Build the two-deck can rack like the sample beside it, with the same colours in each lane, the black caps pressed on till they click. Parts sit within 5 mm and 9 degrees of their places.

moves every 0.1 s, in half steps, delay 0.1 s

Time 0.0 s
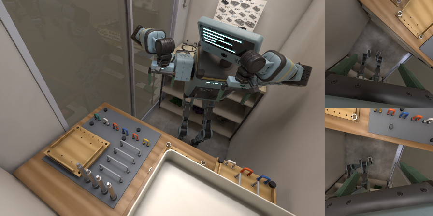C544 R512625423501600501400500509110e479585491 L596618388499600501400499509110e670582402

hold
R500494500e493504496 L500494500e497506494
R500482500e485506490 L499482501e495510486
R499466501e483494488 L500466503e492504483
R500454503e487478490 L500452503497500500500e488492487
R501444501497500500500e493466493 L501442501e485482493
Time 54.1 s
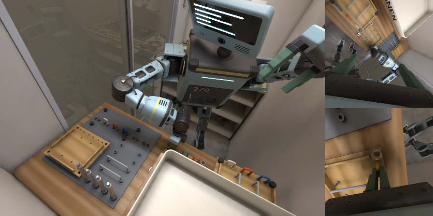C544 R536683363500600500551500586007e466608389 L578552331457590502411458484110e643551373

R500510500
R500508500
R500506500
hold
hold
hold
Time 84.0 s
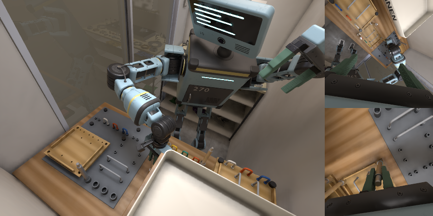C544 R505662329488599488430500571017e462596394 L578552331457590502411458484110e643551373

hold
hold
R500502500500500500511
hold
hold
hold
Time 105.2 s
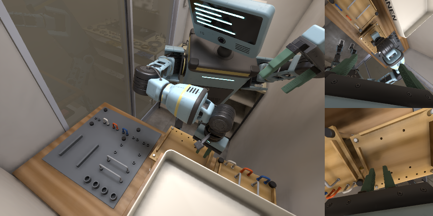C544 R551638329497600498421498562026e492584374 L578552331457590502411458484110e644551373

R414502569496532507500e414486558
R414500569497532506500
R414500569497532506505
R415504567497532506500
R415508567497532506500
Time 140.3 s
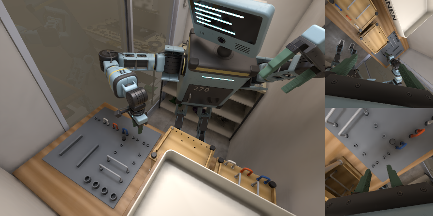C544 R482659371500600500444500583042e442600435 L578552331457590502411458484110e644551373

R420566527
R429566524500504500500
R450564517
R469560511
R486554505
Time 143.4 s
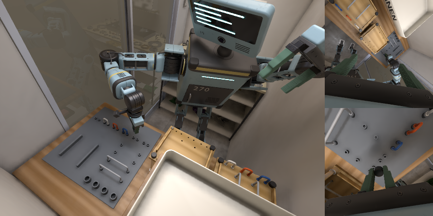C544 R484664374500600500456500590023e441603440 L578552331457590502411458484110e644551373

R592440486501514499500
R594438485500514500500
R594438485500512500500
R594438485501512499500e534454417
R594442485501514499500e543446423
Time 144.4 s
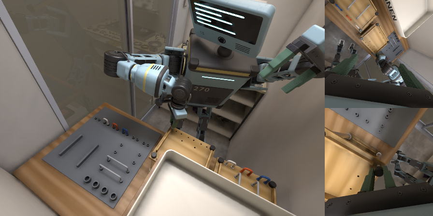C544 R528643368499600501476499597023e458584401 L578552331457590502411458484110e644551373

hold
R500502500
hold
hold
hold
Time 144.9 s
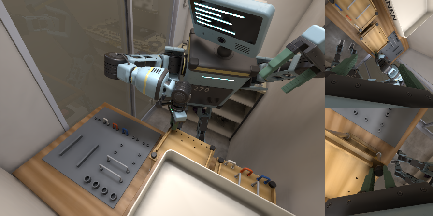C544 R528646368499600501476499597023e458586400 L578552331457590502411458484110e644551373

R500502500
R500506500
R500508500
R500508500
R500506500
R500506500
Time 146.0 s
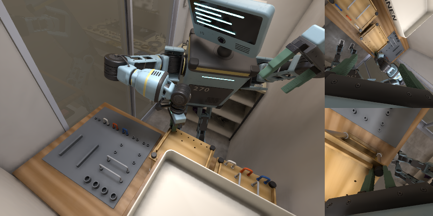C544 R528649368499600501476499597023e458588400 L578552331457590502411458484110e644551373

R500510500
R499514501
R499518501
R499524501
R499528501
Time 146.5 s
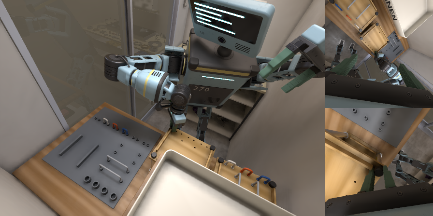C544 R528650368500600500476500597023e458588400 L578552331457590502411458484110e644551373

R499528501
hold
hold
R497514503e500500500
R497502503e501492501
R499500501
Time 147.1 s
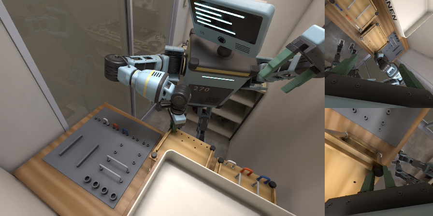C544 R528650368500600500476500597023e458588400 L578552331457590502411458484110e644551373

R499500501501500499510
R499500501501500501506
R500500500501500501500
hold
R500496500
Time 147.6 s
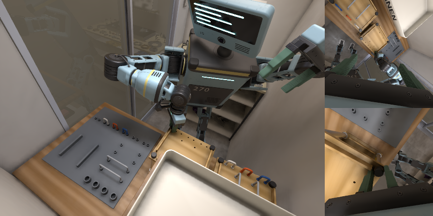C544 R528650368499600501476499597029e458588400 L578552331457590502411458484110e643551373

R499474499
R493452496500502500500
R466456485500510500500
R436476470500520500497
R413506461500528500500
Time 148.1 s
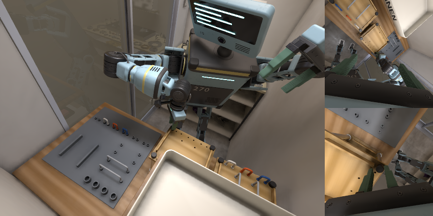C544 R525642366499600501479499598029e457585402 L578552331457590502411458484110e644551373

R406528457500530500500e469522540
R408540458500530500500e477522536
R409544457499530501500
R410546458499530501500
R410546458500528500500
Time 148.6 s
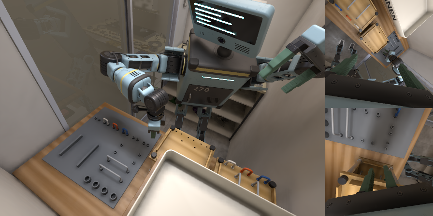C544 R502649355500600501505499600026e450591412 L578552331457590502411458484110e644551373

R409546460500528500500
R408546458499530501500
R410544458499530501500e500512497
R412544457499528501500e505510487
R419546461499526501500e506512483
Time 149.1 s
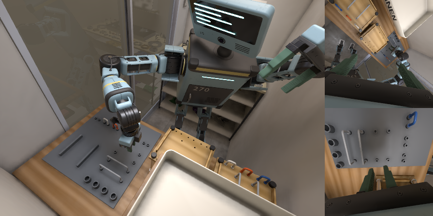C544 R478661344501600501532499595026e448597414 L578552331457590502411458484110e644551373

R433548467499522501500
R458548479499514499500
R482542490499506499500
R497528497
hold
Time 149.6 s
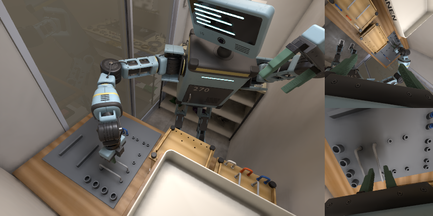C544 R463674337501600501547499588026e450601411 L578552331457590502411458484110e643551373

hold
hold
R500514500499500501495
R500528500499500501490
R501534501
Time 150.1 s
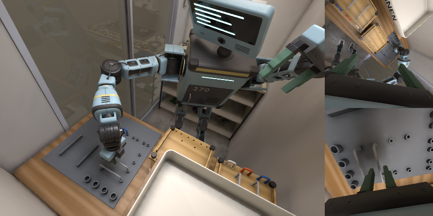C544 R463676336501600500548500588021e450602410 L578552331457590502411458484110e643551373

R500530500
R500518500
hold
hold
R500500500500500500484
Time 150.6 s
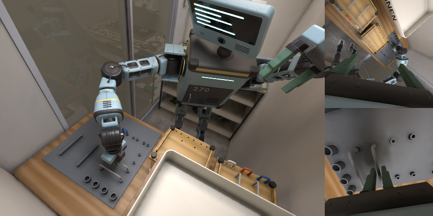C544 R463682336500600500547500588016e450604409 L578552331457590502411458484110e643551373

hold
hold
hold
R500496500
R501472501
R506446506500496500500
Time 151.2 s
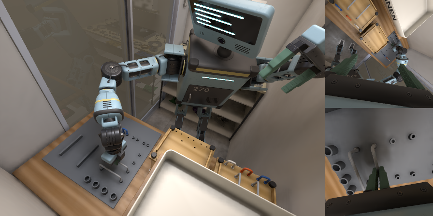C544 R463682336500600500547500588006e450604409 L578552331457590502411458484110e643551373

R521428522500486500500
R537422542501476499500e485470536
R550424555503470500500
R557430562503464500500
R562434565500462500500
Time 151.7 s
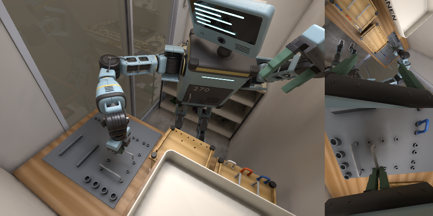C544 R470664344500600500533500594006e447598417 L578552331457590502411458484110e643551373

R564432561501462499500
R564432547503462500500
R567432530501462499500
R571432507501460499500
R574434487501460499500e525460451
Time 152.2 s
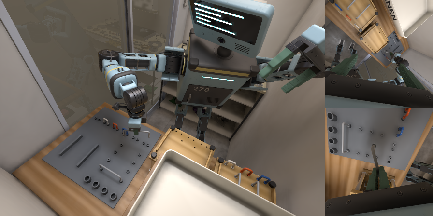C544 R486645358500600500499500600006e445594423 L578552331457590502411458484110e643551373

R577438471501462501500
R577446459500462500500
R577460456500462500500
R577474456500462500500
R577488456500462500500e552476433
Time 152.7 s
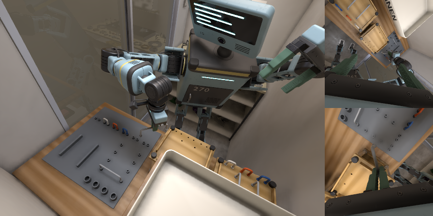C544 R507630351500600501463499593006e455584407 L578552331457590502411458484110e643551373

R576498455499462499500
R577504454499462499500
R577510456500462500500
R577508456500462500500
R575510456499462499500
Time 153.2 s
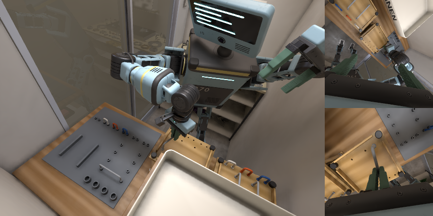C544 R527630339500600501433499574006e470581390 L578552331457590502411458484110e644551373

R572516459499466499500e560504453
R563524465500470500500e555506462
R539534477500480500500e534510475
R516540490
R503528497499498499500
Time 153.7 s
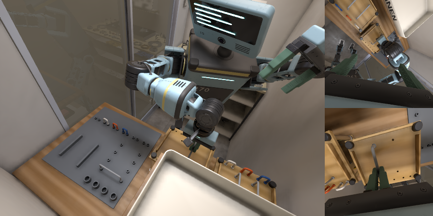C544 R544635329500600501415499552006e485583378 L578552331457590502411458484110e643551373

hold
R500500500
hold
hold
R500504500
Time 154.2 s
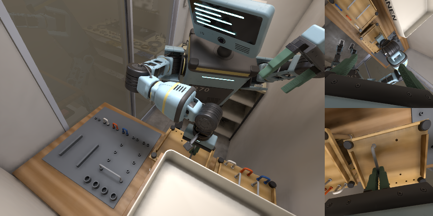C544 R545639329501600500414500551006e484584378 L578552331457590502411458484110e643551373

R500508500
R500508500
R499506499
R499506499
R500508500
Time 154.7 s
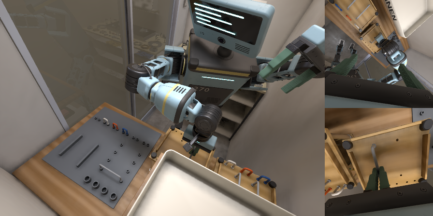C544 R545640329500600501414500551006e484585377 L578552331457590502411458484110e643551373

R500508500
R499508501
R499508501
R500510500
hold
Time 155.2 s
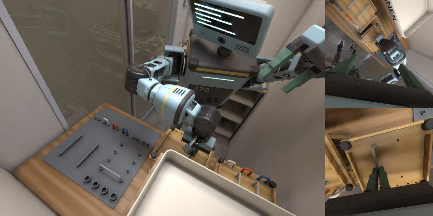C544 R545642329501600500414500551006e484586377 L578552331457590502411458484110e643551373

hold
R500502500500500500512
hold
hold
hold
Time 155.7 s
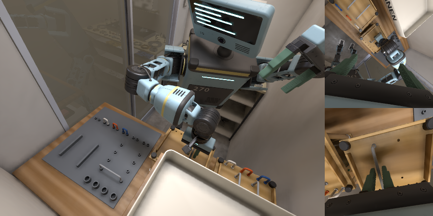C544 R545643329501600500414500551018e484587377 L578552331457590502411458484110e643551373

R500494500
R499472501
R496450507500502500500
R478454526500514500500
R456476550500528500503
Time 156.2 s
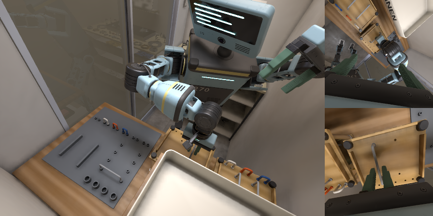C544 R544636330501600500415500553018e484584378 L578552331457590502411458484110e643551373

R442498564500534500500
R439510569500536500500
R441516568500538500500e434504558
R441518565500538500500e438506562
R437518552501538501500e446508562
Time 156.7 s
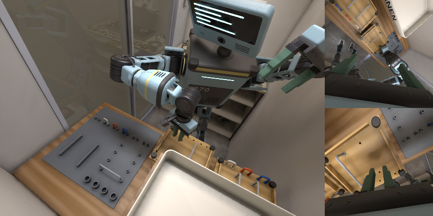C544 R529637347500600499437501577021e467583391 L578552331457590502411458484110e644551373

R431518532503538500500
R425518503501538499503
R420520480500538500500
R416528467501538501500
R416534461501538501500
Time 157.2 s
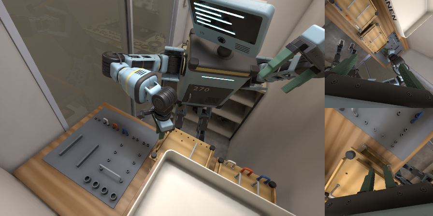C544 R509642350501600500468500595024e455588405 L578552331457590502411458484110e644551373

R416540461500536500500
R416542461499536501500e491514511
R416544461500538500500
R416540461500538500500
R416544461500538500500
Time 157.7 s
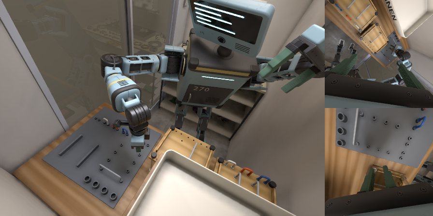C544 R487653339501600500502500600024e452593408 L578552331457590501411458484110e644551373

R416544461499538501500
R416544461499538501500
R417542463499536501500
R424544464499534501500
R434546469499530501500
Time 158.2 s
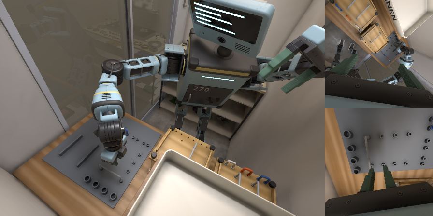C544 R464665329501600500536500593024e453598405 L578552331457590502411458484110e644551373

R458548479500518500500e515514475
R483544491500508500500
R497528497
hold
hold
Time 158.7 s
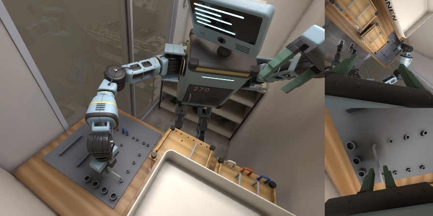C544 R457675325501600500548499588024e456602400 L578552331457590502411458484110e644551373

hold
R500514500500500500497
R500528500500500500492
R500534500
R500528500
R500518500
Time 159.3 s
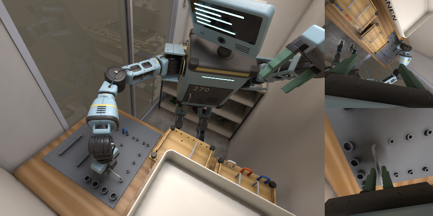C544 R457680325500600500548499588016e457605400 L578552331457590502411458484110e643551373

hold
hold
R501500499500500500484
hold
R500500500
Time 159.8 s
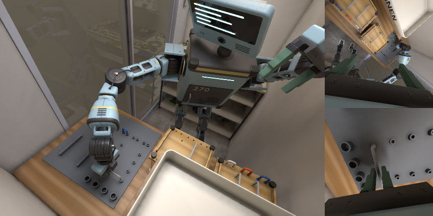C544 R457682325500600500548500588012e457606399 L578552331457590502411458484110e644551373

hold
R500496500
R500474500
R504448502500498500500
R517424503500490500500
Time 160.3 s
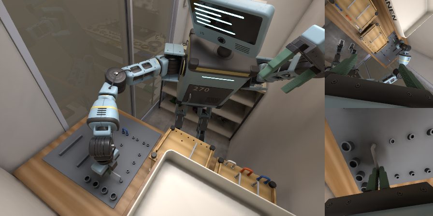C544 R457680325500600500548500588006e457605400 L578552331457590502411458484110e644551373

R530412505500482500500
R542408507501474501500
R552408508501470501500
R558408508500468500500e501462504
R556408510501466499500e506458500
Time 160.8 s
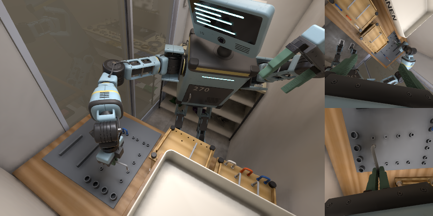C544 R465657326499600500531500595006e455596403 L578552331457590502411458484110e644551373

R558410508501466499500
R558416508501466499500
R561426508500464500500
R562442510500464500500
R562456510500464500500
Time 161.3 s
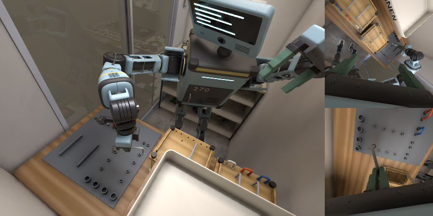C544 R481634329500600500499500600006e457587402 L578552331457590502411458484110e643551373

R561468508500464500500
R561478508500464500500
R562486510501464499500e516486485
R562492510501464499500e516486485
R562496510500464500500
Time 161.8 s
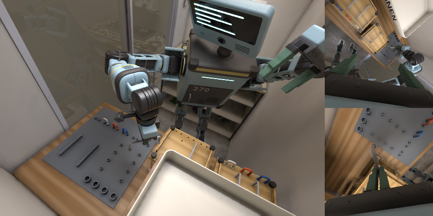C544 R497626332500600500466500594006e461582399 L578552331457590502411458484110e643551373

R562500510500464500500
R562504510500464500500
R561502508500464500500
R561502508500464500500
R562510510501464499500
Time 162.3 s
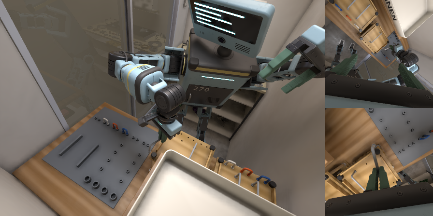C544 R514626335499600500436500577006e465581394 L578552331457590502411458484110e644551373

R562520510501464499500e525498476
R555534508500466500500
R545542507499472499500
R528548503499484499500
R513544502500494500500
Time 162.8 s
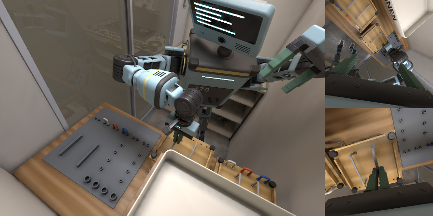C544 R529633337500600500416500554006e471582388 L578552331457590502411458484110e644551373

R503528500
R500510500
hold
hold
R500502500
R500506500
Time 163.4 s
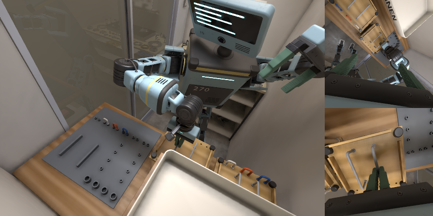C544 R531639338500600500414500552006e471585387 L578552331457590502411458484110e644551373

R500508500
R500508500
R500508500
R500506500
R500506500
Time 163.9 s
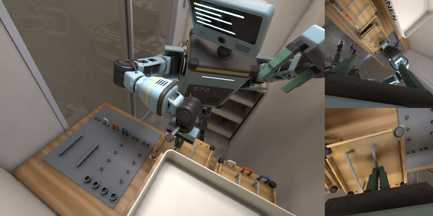C544 R531641338500600500414500552006e471586387 L578552331457590502411458484110e644551373

R500508500
R500510500
R500510500
R499508499
hold
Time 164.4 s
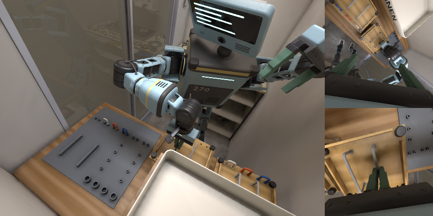C544 R531643338500600500414500552006e471587387 L578552331457590502411458484110e644551373

R500502500
hold
hold
hold
R500502500499498499512
hold
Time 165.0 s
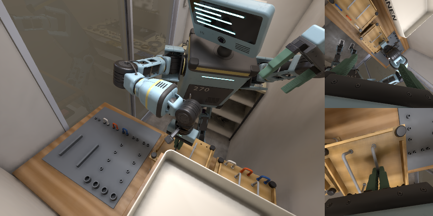C544 R531643338500600500414500552006e471587387 L578552331457590502411458484110e644551373

R499502499500500500500
hold
R500484500
R500458500
R489452508499508501500
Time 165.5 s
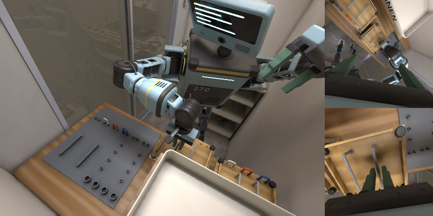C544 R530641338501600500414500551018e470587387 L578552331457590502411458484110e644551373

R467470526500522500500
R451494539500532500503e457494544
R444514543500536500500e454502550
R444524543500538500500
R444528543500538500500
